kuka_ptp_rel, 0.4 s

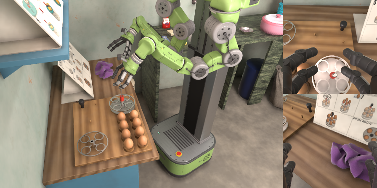R joints 70 -47 54 114 104 -127 74, 358 -347 162, 81 21 -55, 25 -97 0, 126, tips 18 -74 147, 18 74 147, -18 74 147, -18 -74 147. L joints -24 -30 85 73 31 -105 127, 543 2 206, 61 -23 -76, -34 -94 1, 42, tips 18 29 146, 18 -29 147, -18 -29 147, -18 29 147. Torso joints 685. Base. Camera 930 852 884, -41 -65 -63, -84 54 -1

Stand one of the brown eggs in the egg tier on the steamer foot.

R: PTP_REL {A1 0.18, A2 -0.12, A3 0.17, A4 -0.14, A5 0.17, A6 -0.12, A7 -0.07}
L: PTP_REL {A1 18.21, A2 9.05, A3 -3.22, A4 -5.67, A5 18.70, A6 2.18, A7 -21.60}
L: GRIP(48.6)
